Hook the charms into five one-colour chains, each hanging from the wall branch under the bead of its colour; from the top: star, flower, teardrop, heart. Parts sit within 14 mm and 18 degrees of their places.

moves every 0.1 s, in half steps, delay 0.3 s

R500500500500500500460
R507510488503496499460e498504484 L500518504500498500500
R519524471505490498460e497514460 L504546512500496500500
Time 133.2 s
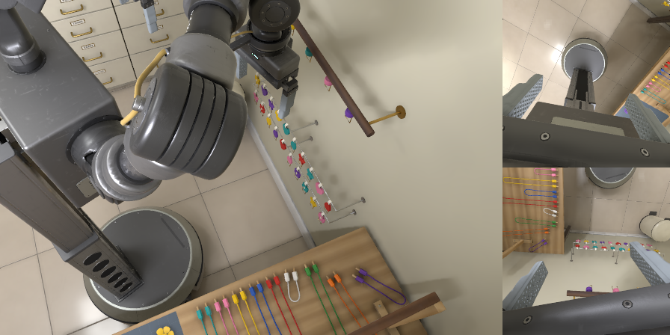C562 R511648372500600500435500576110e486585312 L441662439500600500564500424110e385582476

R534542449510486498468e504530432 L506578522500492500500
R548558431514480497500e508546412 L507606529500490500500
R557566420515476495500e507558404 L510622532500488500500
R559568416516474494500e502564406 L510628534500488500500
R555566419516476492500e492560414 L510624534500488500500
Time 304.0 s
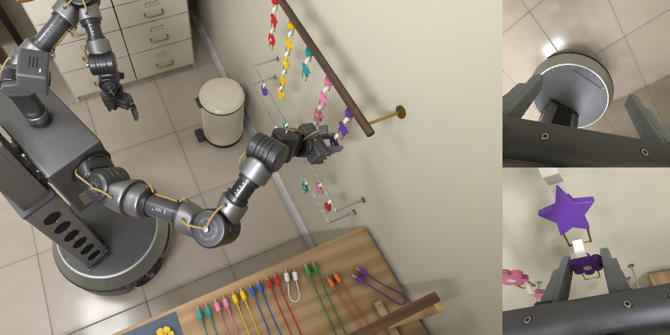C562 R574745407581547535540500408037e487742340 L383837493500600500593500463110e367731540

R500510498
hold
R498500500
hold
hold
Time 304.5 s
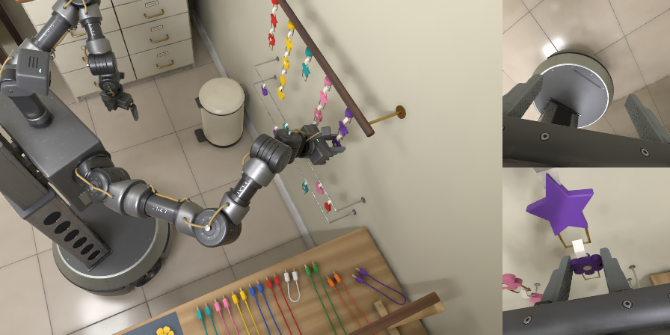C562 R576748408581547535540500408037e488743340 L383837493500600500593500463110e367731540

R500500500500500500515
hold
hold
hold
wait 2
R475502490
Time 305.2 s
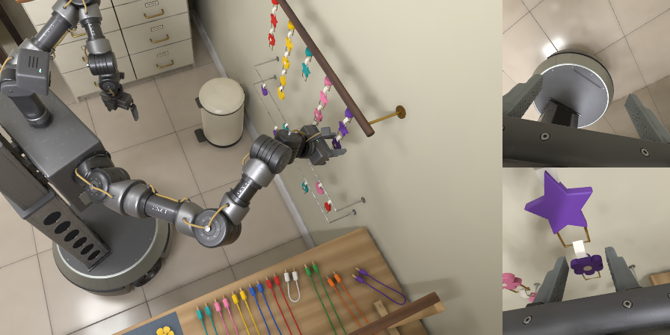C562 R576748408581547535540500408052e488743340 L383837493500600500593500463110e367731540

R455510480
R462534473
R486562473500500500494
R500590474
R503602472
R501602470
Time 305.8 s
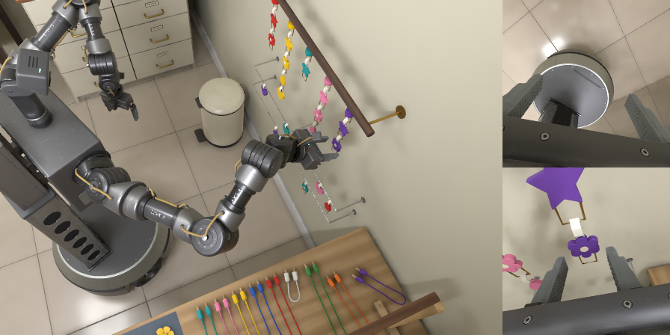C562 R569751404581547535540500408052e486747334 L383837493500600500593500463110e367731540

R499602469
R503600472
R509600473
R510602475
R512602476
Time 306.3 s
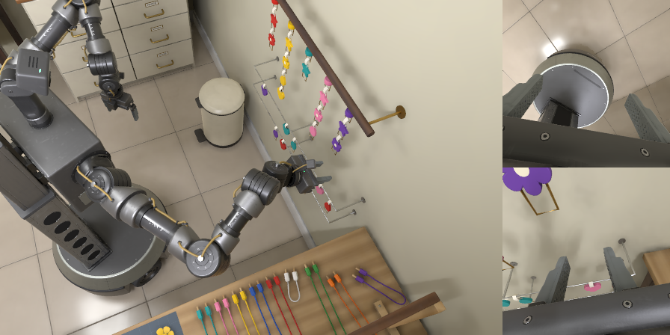C562 R569777397581547535539500408046e481761323 L383837493500600500593500463110e367731540

R514602476
R516602476
R517590481
R515576484
R512558488
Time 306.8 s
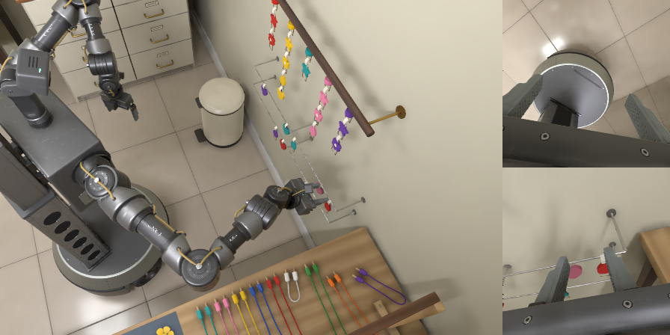C562 R573804390581547535539500408046e476767317 L383837493500600500593500463110e367731540

R508542491
R503522496
hold
R500500500
hold
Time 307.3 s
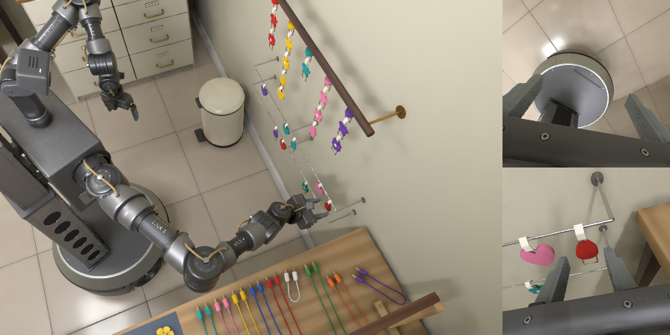C562 R576822386581547535540500408046e478769319 L383837493500600500593500463110e367731540

R502502502
R517508509
R532514516
R534514516
R526510513
R513504506
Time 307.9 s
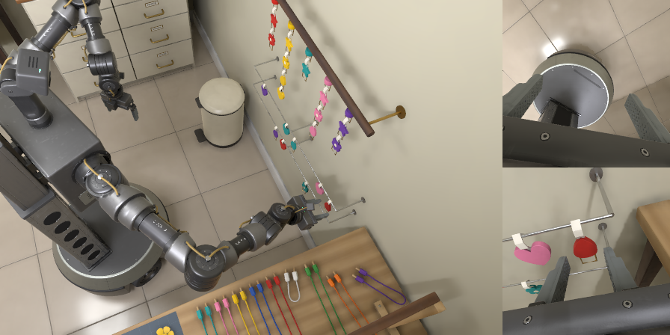C562 R578824387581547535540500408046e479769321 L383837493500600500593500463110e367731540

hold
hold
R500498500500500500486
hold
hold
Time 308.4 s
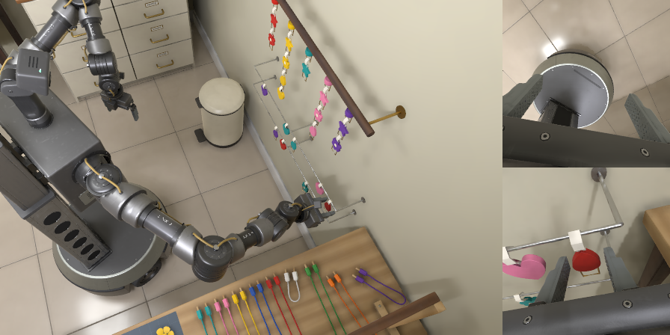C562 R583826390581547535540500408046e483769326 L383837493500600500593500463110e367731540

hold
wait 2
R500490500
R498482500
R492482497
R487490494
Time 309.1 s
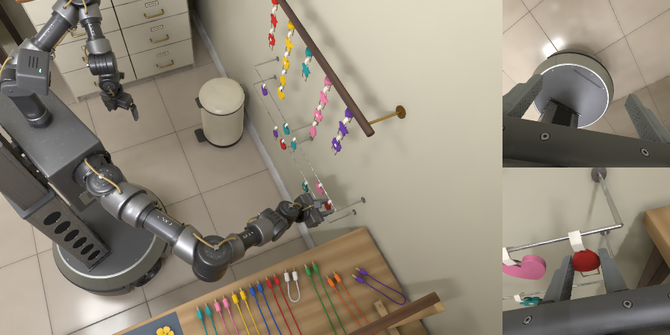C562 R583826390581547535540500408034e483769326 L383837493500600500593500463110e367731540

R477494490
R469496489
R462492496
R460486509
R461478538
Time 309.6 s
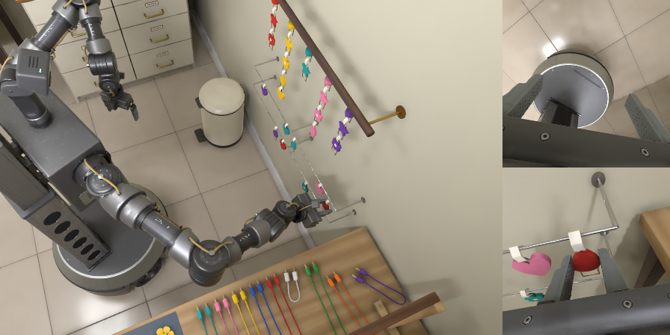C562 R580823388581547535540500408034e481769323 L383837493500600500593500463110e367731540

R463472563
R461464585
R458462592
R455458598
R455458596
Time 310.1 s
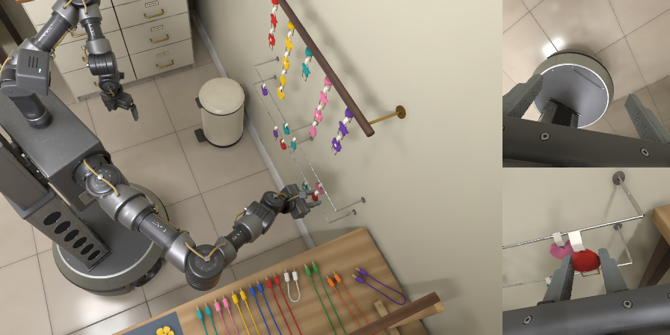C562 R570818397581547535540500408034e478768320 L383837493500600500593500463110e367731540

R455458596e540468566
R455460596e542462576
R457456598e540464586
R457460596e539462596
R457458598e537460608
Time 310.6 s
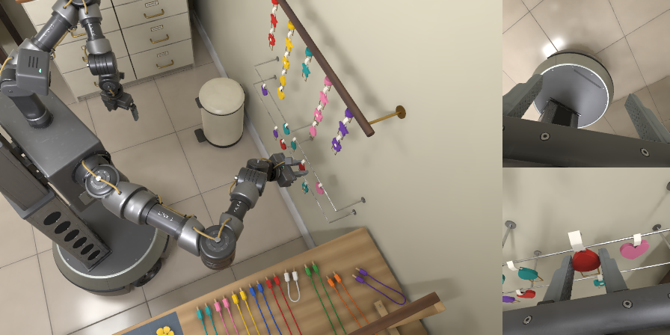C562 R558807422581547535540500408034e487764332 L383837493500600500593500463110e367731540

R459458597e528456612
R459460597
R459458597
R459458601e501448624
R459460599e488434622
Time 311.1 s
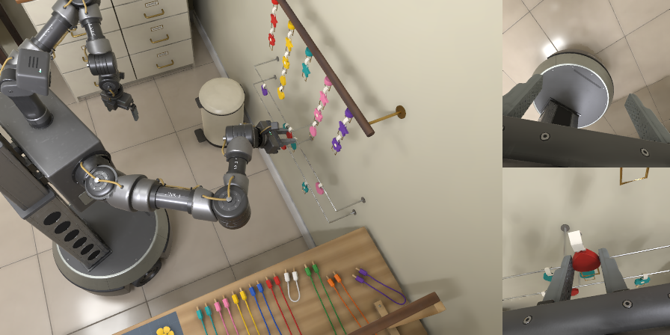C562 R547796447581547535540500408034e496754358 L383837493500600500593500463110e367731540

R461458599e472418619
R461458597e460416615
R461456599e455432610
R461458599e448442607
R463460599e447456601
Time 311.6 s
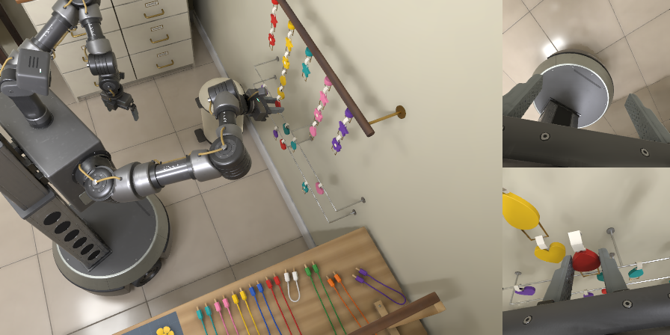C562 R537785473581547535540500408034e495738389 L383837493500600500593500463110e367731540

R463458597e448470595
R467462590
R471468574
R478476557
R485482540
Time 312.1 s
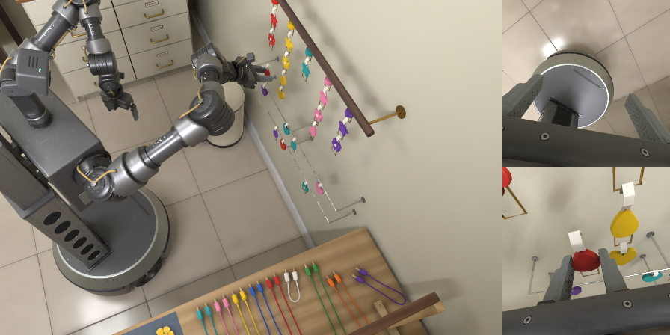C562 R527775499581547535539500408034e482724416 L383837493500600500593500463110e367731540

R492490521
R497496508
hold
hold
R519500505
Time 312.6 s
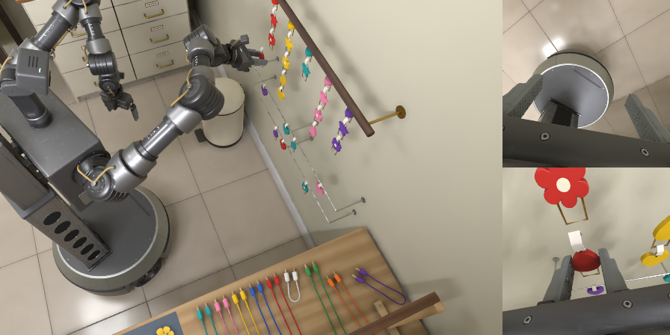C562 R523770511581547535540500408034e474723428 L383837493500600500593500463110e367731540

R536500512
R538500515
R529502511500500498500
R513508506
R504514503
R500516500
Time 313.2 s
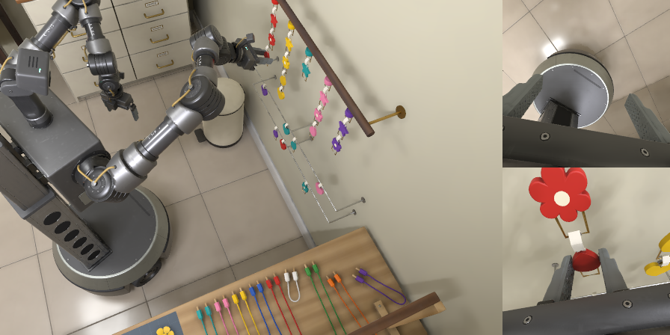C562 R528770513581547535540500408034e475725429 L383837493500600500593500463110e367731540

R500510498500500500509
hold
R498500500
hold
hold
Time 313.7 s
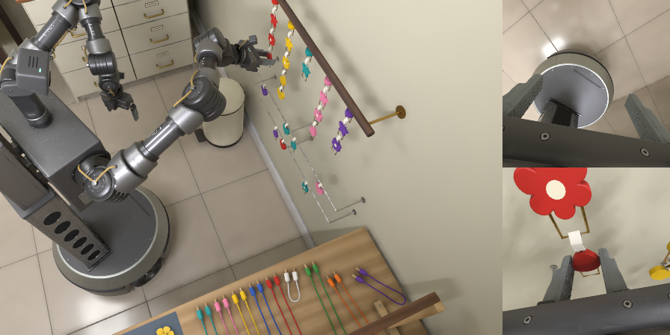C562 R530773514581547535540500408034e475727430 L383837493500600500593500463110e367731540

hold
R478502488
R457510479
R464532472
R487558469500500502504
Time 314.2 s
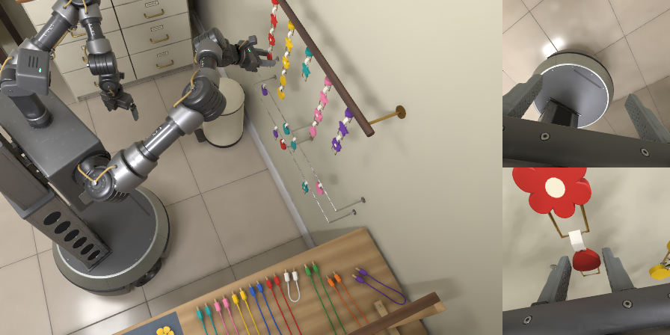C562 R530773513581547535540500408043e475727430 L383837493500600500593500463110e367731540

R504584466e524532488
R508594463 L502500500
R506594463
R507592461
R508594463
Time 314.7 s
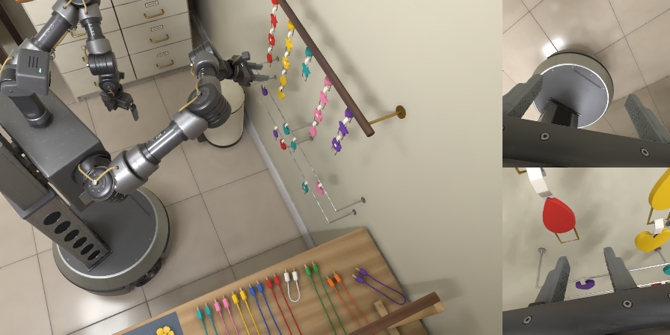C562 R525787505581547535540500408047e479730426 L383837493500600500593500463110e367731540

R511596461
R512594464e520548491
R514594464
R516594466
R518594466e525570472
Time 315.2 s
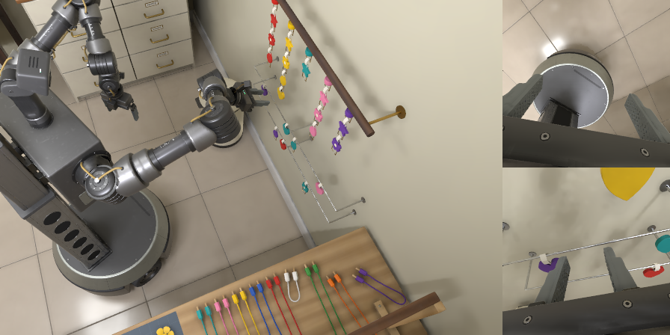C562 R527811495581547535539500408047e487743422 L383837493500600500593500463110e367731540

R520594467e526574468
R522592467e523574461
R521582471e518562466
R518570475e510554467
R511554482e506540477
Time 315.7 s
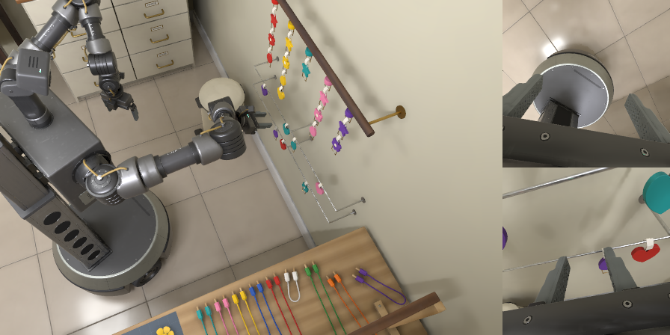C562 R532836487581547535539500408047e492759416 L383837493500600500593500463110e367731540

R508538487e503528484
R503520494
hold
R500498500
hold
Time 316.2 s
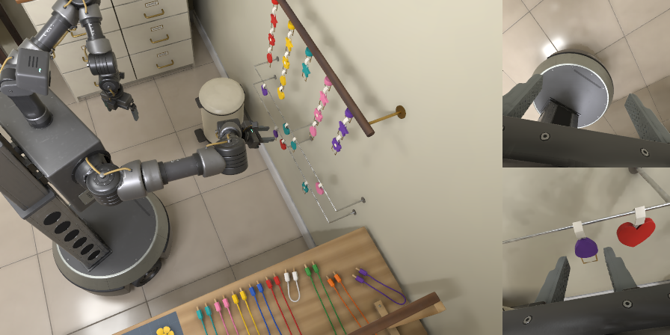C562 R535852481581547535539500408047e495772410 L383837493500600500593500463110e367731540

R504502501
R517510509
R532516516e494516509
R534514516e495520505
R527508511e498516500
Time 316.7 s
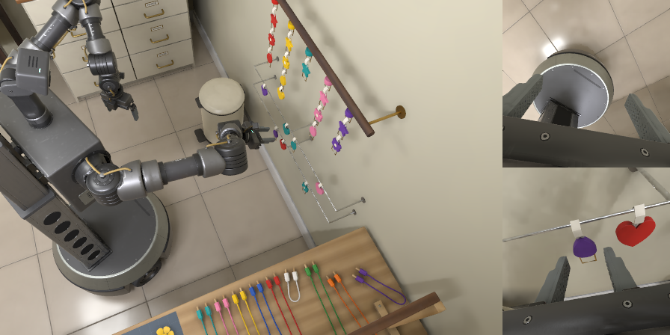C562 R536852482581547535540500408047e495773409 L383837493500600500593500463110e367731540

R513500506
R504500501500500498500
hold
R500500500500500500486
hold
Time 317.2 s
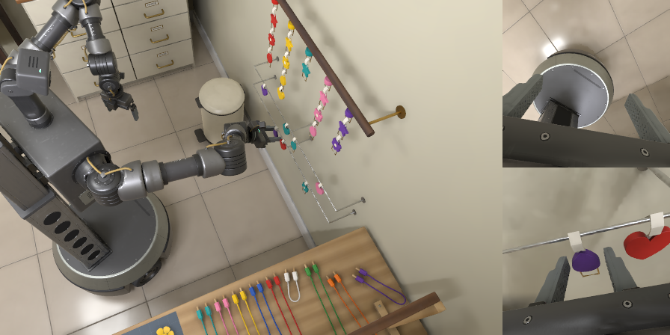C562 R543855485581547535540500408047e494776410 L383837493500600500593500463110e367731540

hold
hold
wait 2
R498490500
R498482500
R494482497
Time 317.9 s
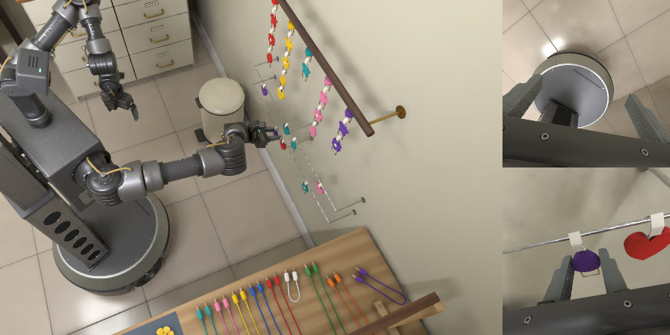C562 R543855485581547535539500408034e494776411 L383837493500600500593500463110e367731540

R487490496
R477496492
R470496485
R469488477
R477478470
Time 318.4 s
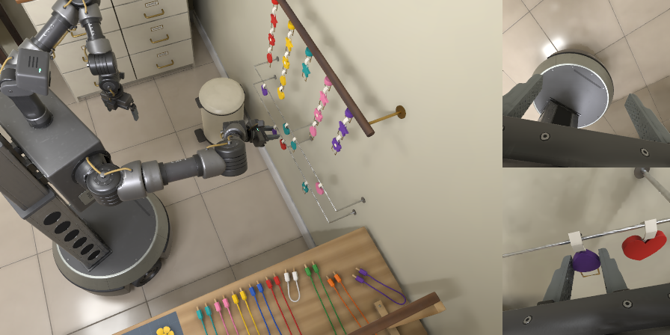C562 R541852484581547535540500408034e495774409 L383837493500600500593500463110e367731540

R495462459
R513448447
R523434437
R526426429
R526424427
